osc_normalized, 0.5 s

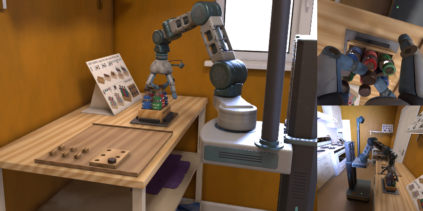R 464 -364 939, 3 -1 -100, 50 87 0, 24, tips 0 -21 126, 98 0 156, 0 21 126, -98 0 156. Base. Camera -69 1365 1331, 29 -93 -25, -95 -30 1

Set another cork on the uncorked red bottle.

[0.021, -0.016, 0.003, -0.114, -0.199, 0.001, 0.90, 0.000, 0.000, 0.000, 0.000, 0.000, 0.000, 0.000, 0.000, 0.000, 0.000, 0.000, 0.000, 0.000, 0.000, 0.000]
